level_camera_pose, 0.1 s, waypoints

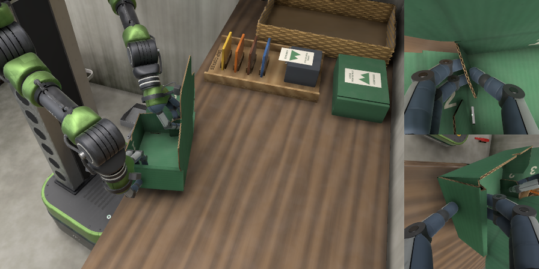R -166 775 572, 21 75 62, 10 -65 75, 31, tips 0 -29 146, 12 18 146, -12 20 146. L -74 815 776, 51 85 -13, -25 1 -97, 0, tips 0 4 143, 12 -16 147, -12 -6 146. Base. Camera 1687, 0 74 67, 100 0 0
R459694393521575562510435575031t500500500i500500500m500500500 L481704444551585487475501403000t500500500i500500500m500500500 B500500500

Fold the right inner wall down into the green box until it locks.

R459691394521575563509435575016t500513497i500498499m500497499 L481704443551585486473500404000t500480487i500529489m500519490
